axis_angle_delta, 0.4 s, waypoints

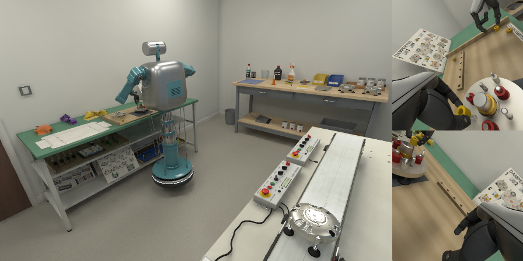R 354 -269 97, 0 0 -100, 98 18 -1, 22, tips 15 21 125, 15 72 125, 6 43 74. L 464 28 118, 0 0 -100, -50 86 0, 8, tips 15 -30 125, 15 -63 125, 7 -44 67. Base. Camera -1534 1245 739, 62 -67 -41, -75 -66 -4

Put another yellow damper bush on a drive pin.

right position: -2.2 -9.3 -2.4; rotation: -0.40 0.70 -0.60 0.1; gripper: 2.2; thumb: 0.0 0.1 -0.1; index: 0.0 -0.1 0.0; middle: 0.0 -0.1 0.0
left position: 0.0 0.0 0.0; rotation: -0.26 -0.85 0.46 0.1; gripper: 0.0; thumb: 0.0 -0.5 -0.1; index: 0.1 0.5 -0.1; middle: 0.0 0.0 0.0
